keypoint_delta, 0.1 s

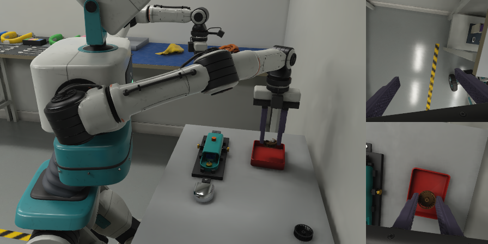R 277 486 912, 0 100 0, 98 0 -20, 40. L 68 432 1331, 0 100 0, 7 0 -100, 128. Base. Camera 1373, 0 43 90, 100 -1 0

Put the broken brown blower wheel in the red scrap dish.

R500518500511500497488501502 B500500500
